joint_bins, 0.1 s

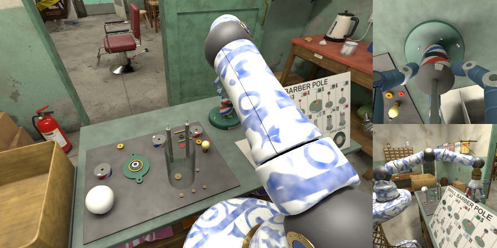R joints 15 69 -53 55 50 75 92, 553 -372 141, 0 -1 -100, -87 -49 0, 51, tips 0 -33 146, 29 17 146, -28 17 146. Torso joints 591. Base. Camera 101 181 589, 61 -44 -66, -59 -80 -1

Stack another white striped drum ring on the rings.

128 129 129 128 128 126 128 64 128 128 128 128 128 128 128 128 128 128 128 128 128
